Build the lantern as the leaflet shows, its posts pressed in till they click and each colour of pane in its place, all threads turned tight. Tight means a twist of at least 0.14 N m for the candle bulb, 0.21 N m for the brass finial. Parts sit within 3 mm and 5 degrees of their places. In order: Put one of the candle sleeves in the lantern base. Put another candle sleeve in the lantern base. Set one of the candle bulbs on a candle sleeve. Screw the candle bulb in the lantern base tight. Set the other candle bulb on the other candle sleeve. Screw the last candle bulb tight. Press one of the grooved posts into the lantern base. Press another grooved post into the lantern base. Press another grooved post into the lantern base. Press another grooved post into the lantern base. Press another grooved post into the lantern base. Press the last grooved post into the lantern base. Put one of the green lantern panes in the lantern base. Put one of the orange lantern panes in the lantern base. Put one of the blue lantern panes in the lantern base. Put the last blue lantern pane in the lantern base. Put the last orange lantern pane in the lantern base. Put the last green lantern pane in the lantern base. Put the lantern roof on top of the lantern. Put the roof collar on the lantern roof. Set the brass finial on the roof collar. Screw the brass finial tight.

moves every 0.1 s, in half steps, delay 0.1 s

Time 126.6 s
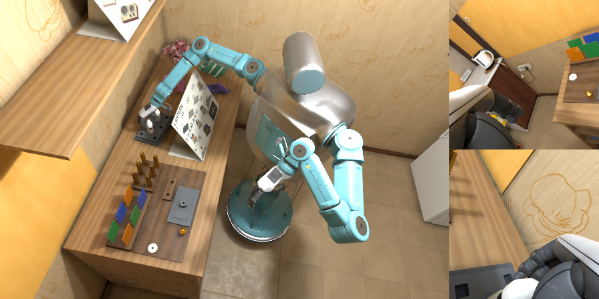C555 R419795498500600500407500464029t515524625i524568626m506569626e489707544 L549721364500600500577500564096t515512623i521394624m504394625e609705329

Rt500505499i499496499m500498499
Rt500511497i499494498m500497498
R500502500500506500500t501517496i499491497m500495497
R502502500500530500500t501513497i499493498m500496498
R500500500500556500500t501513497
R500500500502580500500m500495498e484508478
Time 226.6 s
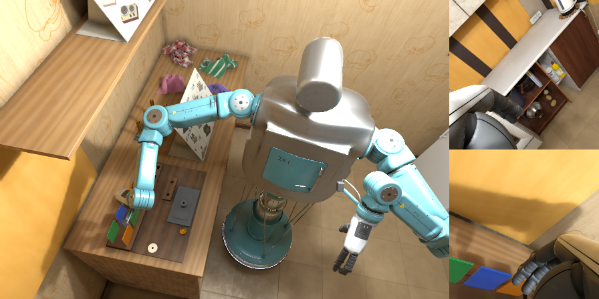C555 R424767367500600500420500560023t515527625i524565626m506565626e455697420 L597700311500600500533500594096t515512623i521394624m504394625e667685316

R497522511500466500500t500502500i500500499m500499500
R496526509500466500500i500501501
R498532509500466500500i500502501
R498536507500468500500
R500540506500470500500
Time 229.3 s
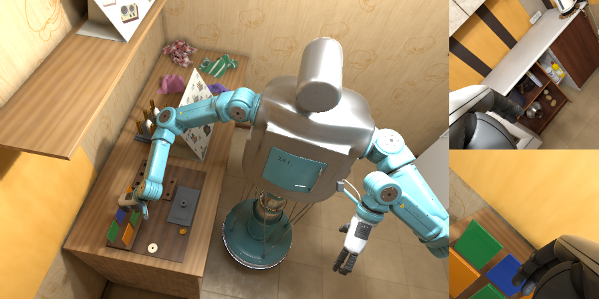C555 R423782371500600500402500519019t515529624i523564625m506564625e463716436 L597700311500600500533500594096t515512623i521394624m504394625e667685316

R501502502
hold
R500500500
hold
hold
R500512500
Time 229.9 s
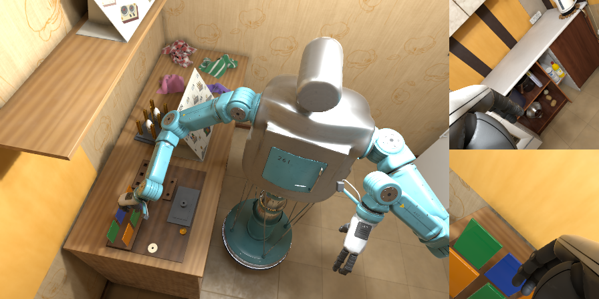C555 R423782371500600500402500519019t515529624i523564625m506564625e466720436 L597700311500600500533500594096t515512623i521394624m504394625e667685316

R500526500
R500532500
R499530498
R500530500
R500526500
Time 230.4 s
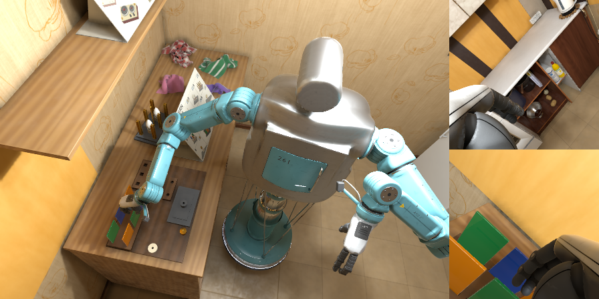C555 R423788371500600500402500519019t515529624i523564625m506564625e468723435 L597700311500600500533500594096t515512623i521394624m504394625e667685316

R500516500
hold
hold
hold
Rt500506500i500495500m500495500
R499500502
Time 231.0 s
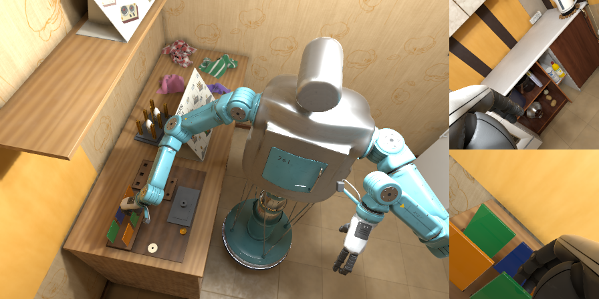C555 R423792371500600500402500519019t515530624i523564625m506564625e469725434 L597700311500600500533500594096t515512623i521394624m504394625e667685316

Rt500506500i500495500m500495500
Rt500505500i500495500m500495500
Rt500505500i500495500m500495500
Rt500505500i500494500m500495500
Rt500505500i500494500m500495500
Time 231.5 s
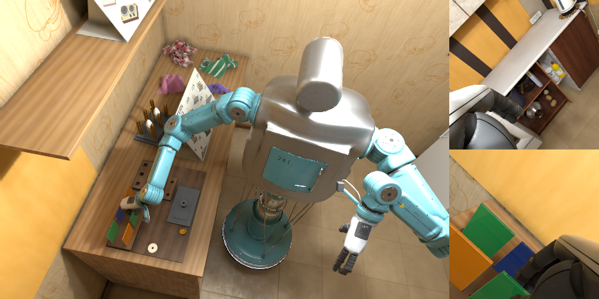C555 R422792371500600500402500519003t515538625i524556626m506556626e469724434 L597700311500600500533500594096t515512623i521394624m504394625e667685316

Rt500504499i500498499m500499499
Rt501509496i499497497m500497497
Rt501514494i498496497m500495496
Ri498495498
Ri499493498
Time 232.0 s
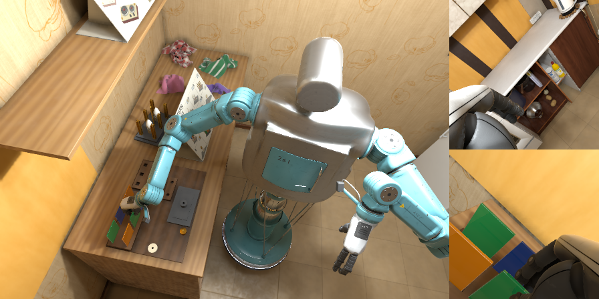C555 R422792371500600500402500519000t515540624i523555625m507554625e469724434 L597700311500600500533500594096t515512623i521394624m504394625e667685316

hold
R500496500
R500480500
R500462500
R500442500
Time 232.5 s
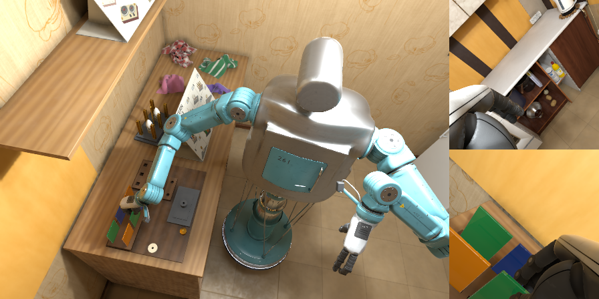C555 R422789371500600500402500519000t515540624i524554625m507554625e469724434 L597700311500600500533500594096t515512623i521394624m504394625e667685316

R501426502
R499410504
R499398513
R498398532500502500500e469432539
R498408554500504500500e475424554
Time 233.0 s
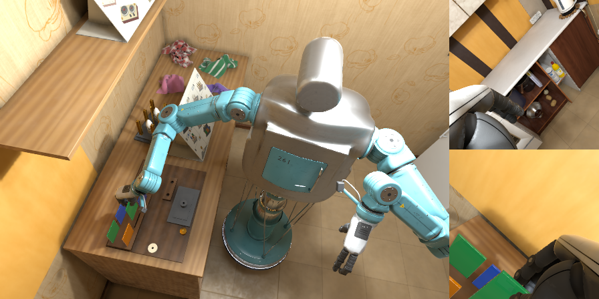C555 R422767373499600500402499519000t515540624i524554625m507554625e464715439 L597700311500600500533500594096t515512623i521394624m504394625e667685316

R499424571e498452567
R497440582e520486573
R495456595502502499500
R493464605502504501500
R493474612t502512496m499494498
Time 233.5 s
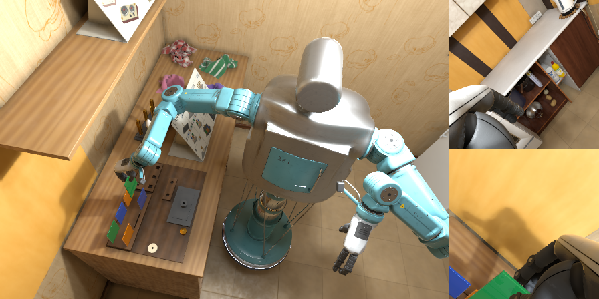C555 R422751390499600499402499520000t515540624i524554625m507554625e465706457 L597700311500600500533500594096t515512623i521394624m504394625e667686316

R494480616502504501500
R494484616e571516570
R496486613502502501500e569506564
R496486613501502504500e572504559
R496486613e576522542
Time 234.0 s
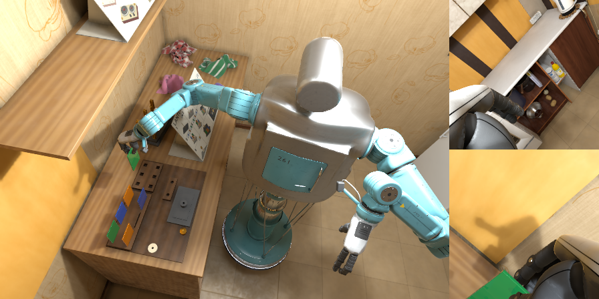C555 R420745422498600500403498522000t515540624i524554625m506554625e483712476 L597700311500600500533500594096t515512623i521394624m504394625e667685316

R496486613501502502500e572526530
R495488611502504501500e567530517
R495490611e558520515
R495488611e551514513
R495486611501502502500e543516507
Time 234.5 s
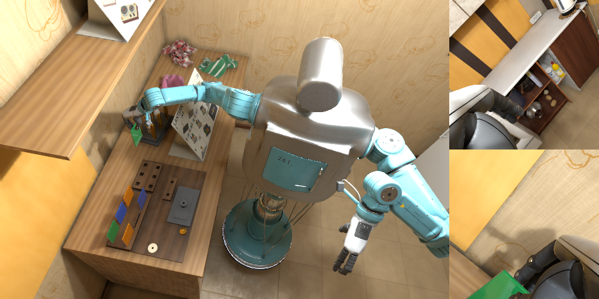C555 R419742451497600501403496524000t516540624i524554625m506554625e501718484 L597700311500600500533500594096t515512623i521394624m504394625e667685316

R495486611e536506509
R497488611501502502500e529494515
R495486611502502501500e519500507
R495488611e511502501
R495490611501502502500
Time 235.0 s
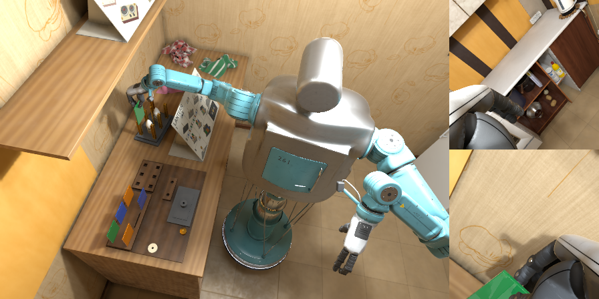C555 R417738481495600501403495526000t516540624i524554625m506554625e509719486 L597700311500600500533500594096t515512623i521394624m504394625e667685316

R497496613501504502500
R497502613e498486509
R495516609502504501500e487498497
R495532603e482500496
R496556584
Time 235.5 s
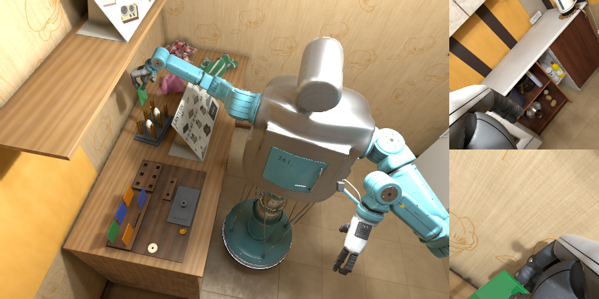C555 R416740509495600501404495528000t516540624i524554625m506554625e509716488 L597700311500600500533500594096t515512623i521394624m504394625e667685316

R497574565502502499500
R498570538
R498556517
R499534502501502502500
hold
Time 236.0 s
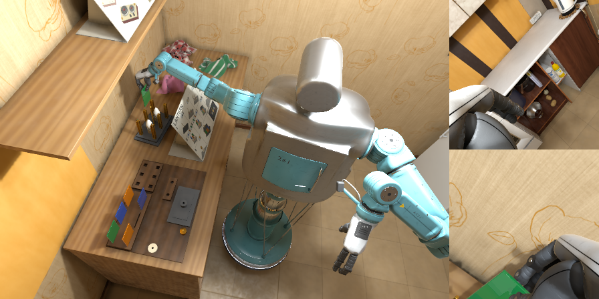C555 R416755522495600501404495529000t516540624i524554625m506554625e506718486 L597700311500600500533500594096t515512623i521394624m504394625e667685316

R500502500
hold
hold
R499500498504502499500
R499504496506502500500
R499508496
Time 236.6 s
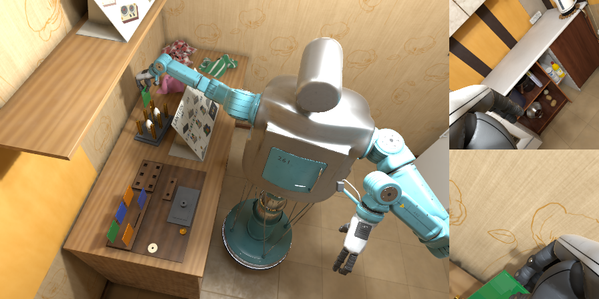C555 R416756522495600502405494530000t516540624i524554625m506554625e506719485 L597700311500600500533500594096t515512623i521394624m504394625e667685315

R500508500
R500510500
R500510500
R500510500
R500510500
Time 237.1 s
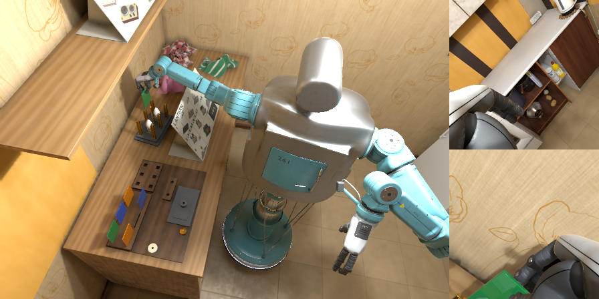C555 R416758521494600504405493530000t516540624i524554625m506554625e507720485 L597700311500600500533500594096t515512623i521394624m504394625e667685315

R500510500
R500510500
hold
hold
hold
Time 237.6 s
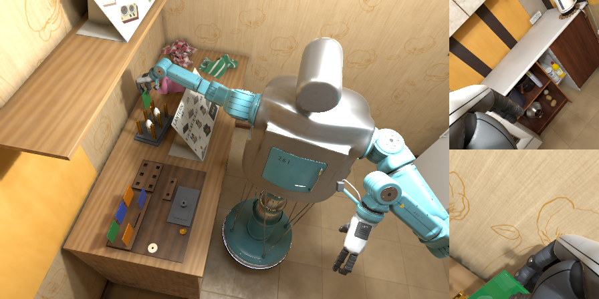C555 R415761521494600504405493530000t516540624i524554625m506554625e507721484 L597700311500600500533500594096t515512623i521394624m504394625e667685315

R500520500
R500538500
R500548500499500498500
R500546500499500496500
R500546500499500496500
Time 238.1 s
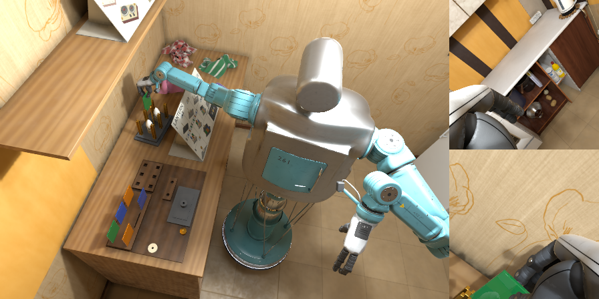C555 R416766521494600504405493530000t516540624i524554625m506554625e506722483 L597700311500600500533500594096t515512623i521394624m504394625e667685315

R500546500498500494500
R498546501498500494500
R498546501498500494500
R500546500499500496500
R500544500499500496500t503513495i498493497m500494496
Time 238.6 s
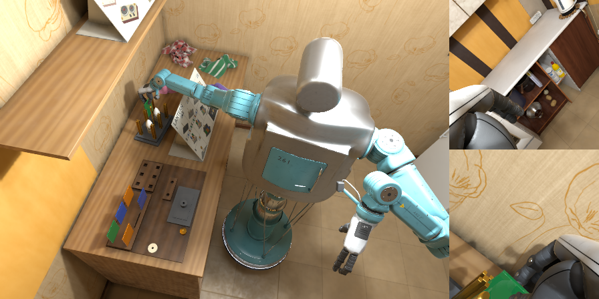C555 R415779521499600502405499530000t516540624i524554625m506554625e501723480 L597700311500600500533500594096t515512623i521394624m504394625e667685315

R500532500
R502520499
R502510499
hold
hold
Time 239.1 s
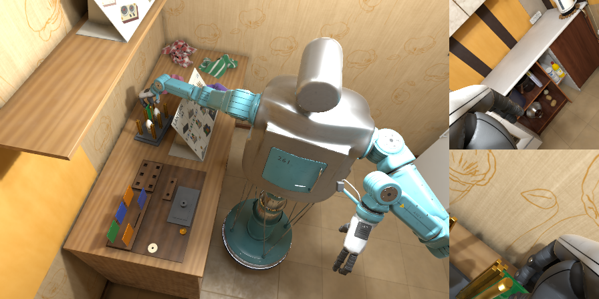C555 R416787521501600502405500530000t516540624i524554625m507554625e498723478 L597700311500600500533500594096t515512623i521394624m504394625e667685315

hold
Rt501506498i499497499m499497499
Rt500501500i500500501m500499500
Rt500499500i500501500m500501500
R500498500t500498500i500501500m500502500
R500482500i500502499m500502499
R499460498t500497499i500503499m500502499
R500434494t500492500i500508499m500507500
R500416484i500507500
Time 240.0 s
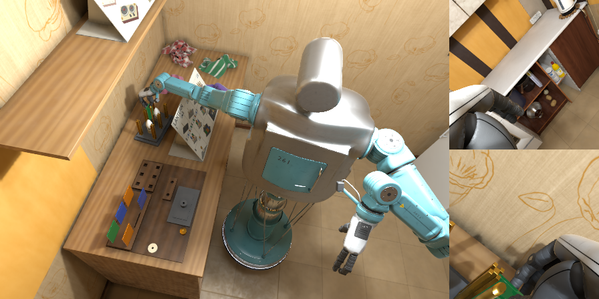C555 R415783521501600502405501530005t516537624i524557625m507557624e500723479 L597700311500600500533500594096t515512623i521394624m504394625e667685315

R498414461500498500500
R495422437t499498500
R496444416498496501500m499501500e518518491
R496464402
R496484393498496499500t500499500
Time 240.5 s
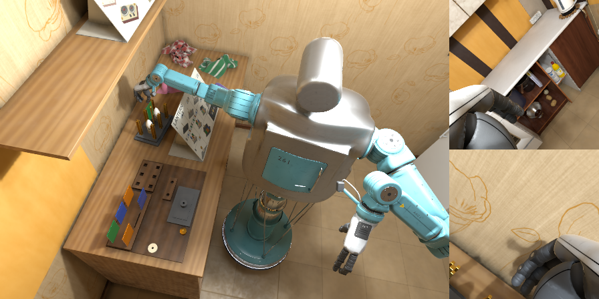C555 R415763509500600502404500529019t515530624i524564625m507564625e507724482 L597699311500600500533500594096t515512623i521394624m504394625e667685316

R495494391
R495502391
R495508389498496501500
R495508389
R495508391
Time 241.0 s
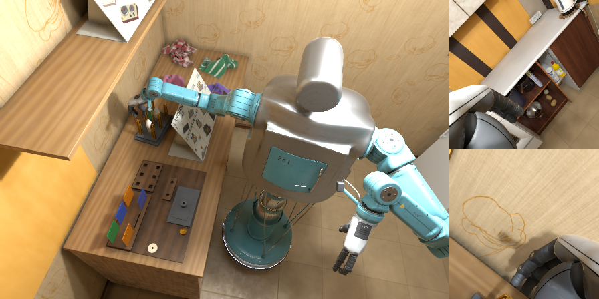C555 R414762481501600502404500527020t515529624i524564625m506564625e508731475 L597700311500600500533500594096t515512623i521394624m504394625e667685316

R495508391499498498500
R495510391
R493510392498496501500
R493508392
R495508391
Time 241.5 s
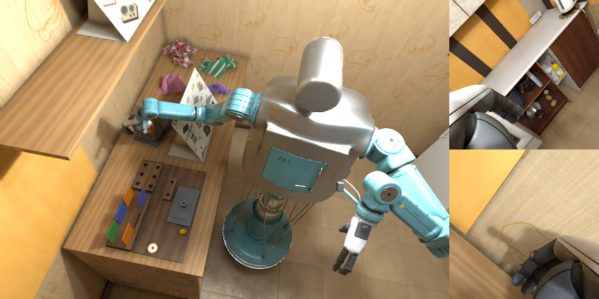C555 R413764453501600501403500525020t515529624i524564625m506564625e504737465 L597700311500600500533500594096t515512623i521394624m504394625e667685316

R497508391500498500500
R495508391498496501500
R495510391e471508454
R496514393
R496518393500496500500
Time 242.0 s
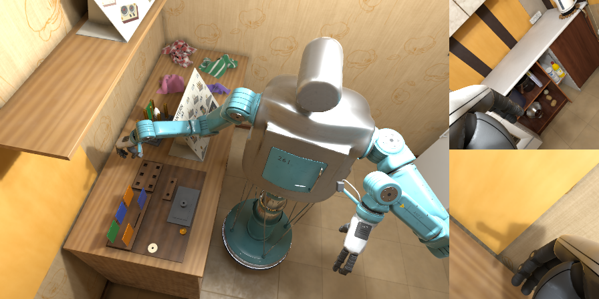C555 R412766424500600500403500523020t515529624i524564625m506564625e497741452 L597700311500600500533500594096t515512623i521394624m504394625e667685316

R496526395
R496538402500496500500
R497558420498496499500
R498574440498496501500
R499574467
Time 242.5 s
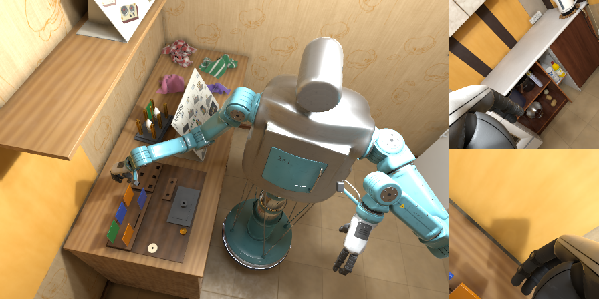C555 R411775399500600501402500520020t515529624i524564625m506564625e492743437 L597700311500600500533500594096t515512623i521394624m504394625e667685316

R499564490
R500552500
R501540502
R500522500
R500508500
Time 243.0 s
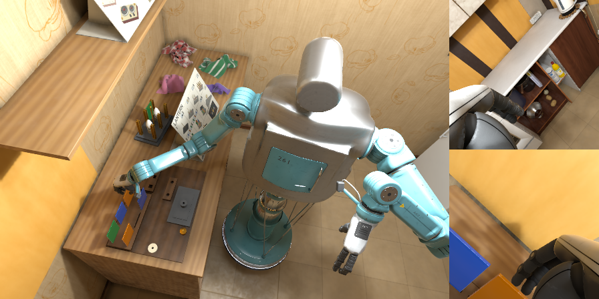C555 R411791395500600500402500519020t515529624i524564625m506564625e494745433 L597700311500600500533500594096t515512623i521394624m504394625e667685316

hold
hold
Rt500504500i499496500m500496500
hold
Rt500504500i500496500m500496500
R501500502t500503500i500496500m500496500
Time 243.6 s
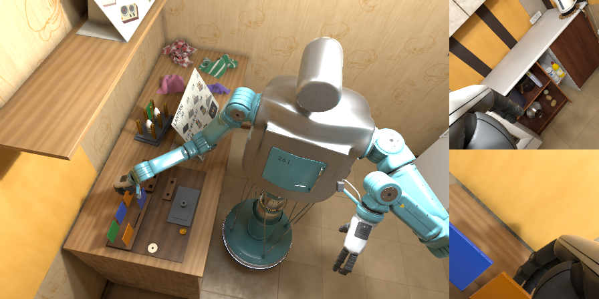C555 R411792395500600500402500519013t515532624i524561625m506561625e494745433 L597700311500600500533500594096t515512623i521394624m504394625e667685316

Rt500503500i500496500m500496500
Rt500503500i500496500m500496500
Rt500503500i500495500m500496500
Rt500503500i500495500m500496500
Rt500504500i500495500m500495500
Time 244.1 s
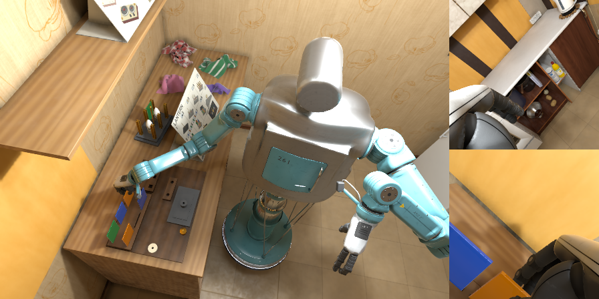C555 R411792395500600500402500519003t515537624i524555625m506555625e495745434 L597700311500600500533500594096t515512623i521394624m504394625e667685316

Rt500501500i500499500m500500499
Rt500506498i499498499m500499499
Rt501511496i498496498m500497498
Rt501512495i498494497m500495497
R500498500t501512496i498493497m500494497
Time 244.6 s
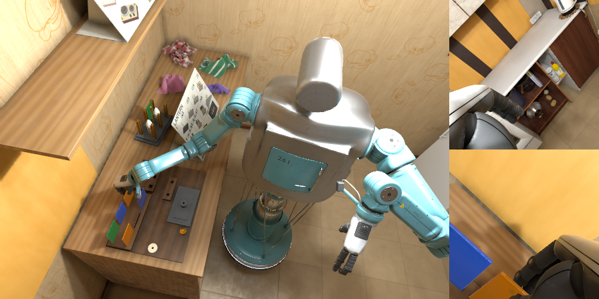C555 R411792395500600500402500519000t515539624i524553626m506554625e495745434 L597700311500600500533500594096t515512623i521394624m504394625e667685316

R500482500
R500464500
R502446506m499495498e490492515
R509434516
R519428540500502500500
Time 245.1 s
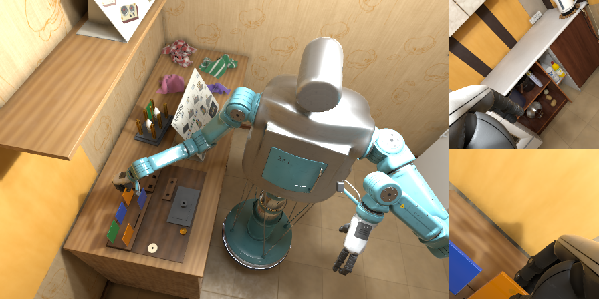C555 R411783396500600500402500519000t515539624i523553625m507553625e494744435 L597700311500600500533500594096t515512623i521394624m504394625e667685316

R534432563
R543444582500504500500
R546456591
R549466595502504499500
R549474597
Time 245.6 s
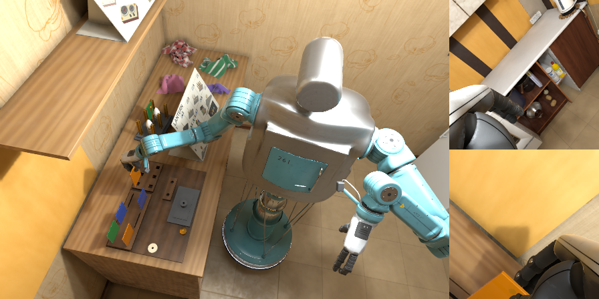C555 R420768414499600500402499521000t515539624i523553625m506553625e500744448 L597700311500600500533500594096t515512623i521394624m504394625e667685316

R548478599502502501500e562490568
R546480601501502502500e566484567
R542480602501502502500
R537480604
R529480606502504501500
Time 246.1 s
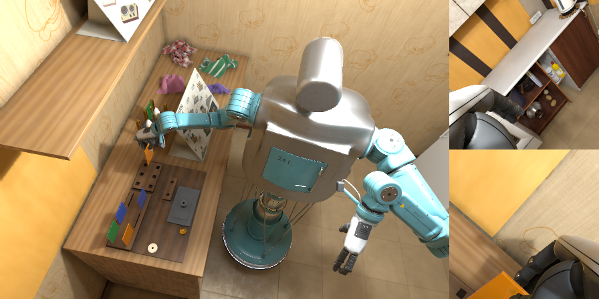C555 R431763437497600500403497523000t515539624i523553625m506553625e517741465 L597700311500600500533500594096t515512623i521394624m504394625e667685316

R525478607
R519480607
R513480608501502502500
R507480610501504502500
R503480609
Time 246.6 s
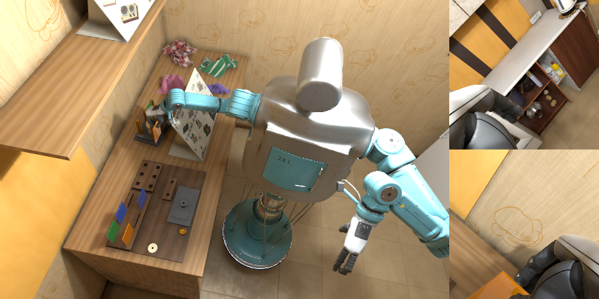C555 R437757468496600501403496525000t515539624i523553625m506553625e529734476 L597700311500600500533500594096t515512623i521394624m504394625e667685316

R498480608501502502500
R494480609
R493484610502504501500
R493488610e489476520
R492496606501504502500e480490510
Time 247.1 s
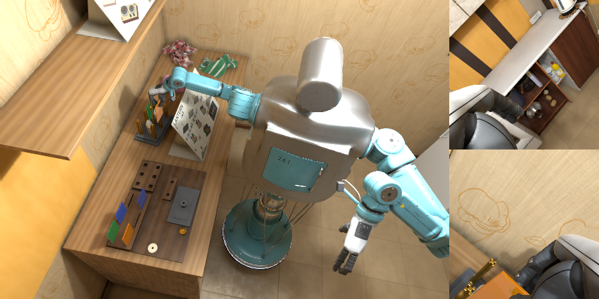C555 R436753497495600502404495527000t515539624i523553625m506553625e532724485 L597700311500600500533500594096t515512623i521394624m504394625e667685316

R493504597501504502500e477492508
R494518570
R497524542502502499500
R498518517
hold
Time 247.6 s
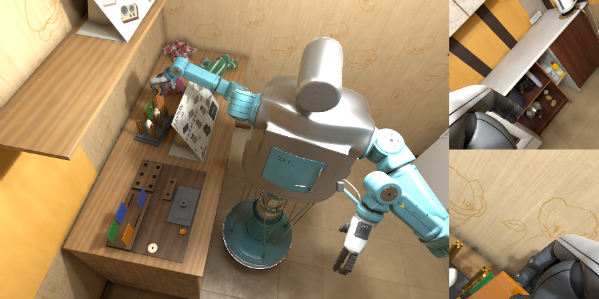C555 R435756515495600502405495529000t515539624i523553625m506553625e528722487 L597700311500600500533500594096t515512623i521394624m504394625e667685316

R500500500
hold
hold
R500502500499502498500
R498504501499502496500
R498506501
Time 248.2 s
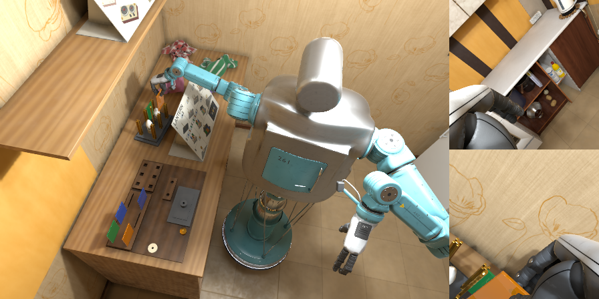C555 R435756516495600502405495530000t515539624i523553625m506553625e528722487 L597700311500600500533500594096t515512623i521394624m504394625e667685316

R500508500
R500512500
R500512500
R500510500
R500510500
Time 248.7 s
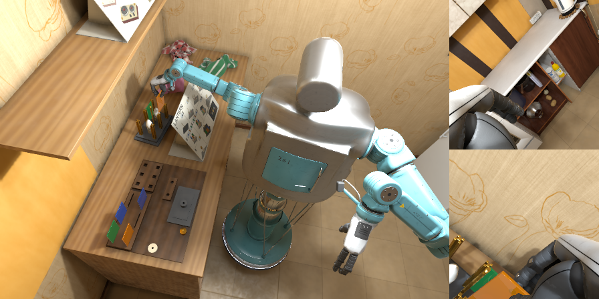C555 R434758516497600502405496530000t515539624i523553625m506553625e527723486 L597700311500600500533500594096t515512623i521394624m504394625e667685316

R500510500
R500510500
hold
R500502500
hold
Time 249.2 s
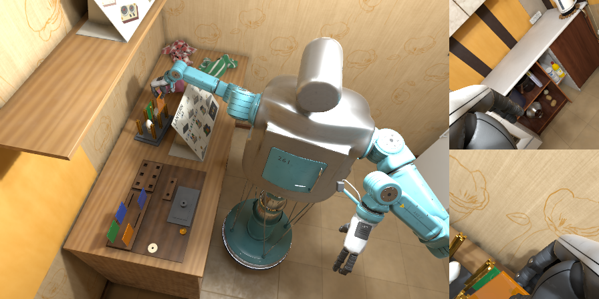C555 R434761516497600502405496530000t515539624i523553625m506553625e527723486 L597700311500600500533500594096t515512623i521394624m504394625e667685316

Ri499494498
hold
R500510500
R500528500
R500542500499500498500
R500546500499500496500
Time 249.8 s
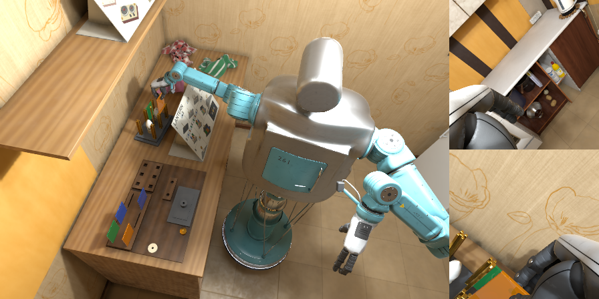C555 R434762516497600502405496530000t515539624i524553625m506553625e527724485 L597700311500600500533500594096t515512623i521394624m504394625e667685316

R500546500498500494500
R500546500498500492500
R498546501498500492500
R498546501498500492500
R499546498498500492500
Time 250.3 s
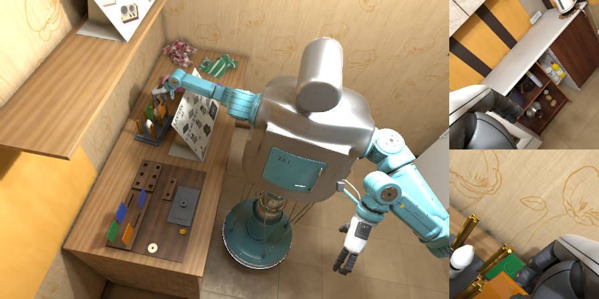C555 R434775516502600500405502530000t515539624i524553625m506553625e524726483 L597700311500600500533500594096t515512623i521394624m504394625e667685316

R500546500498500492500
R500540500
R500528500
R502516499
hold
